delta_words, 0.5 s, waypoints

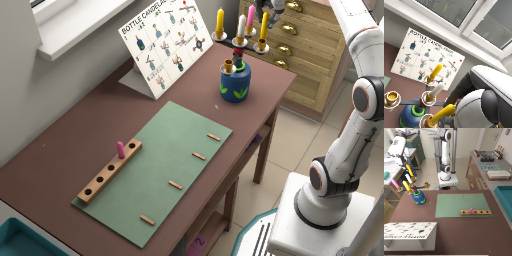R 246 793 1166, -2 100 0, -62 -1 79, 4, tips 19 49 177, 22 85 178, 9 64 89, -15 61 79, -31 60 72. Camera 1934, 1 75 66, 100 -1 0

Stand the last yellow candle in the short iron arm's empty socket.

R down 12 close 4t502512496i502488496m500500500r500500500l501500500
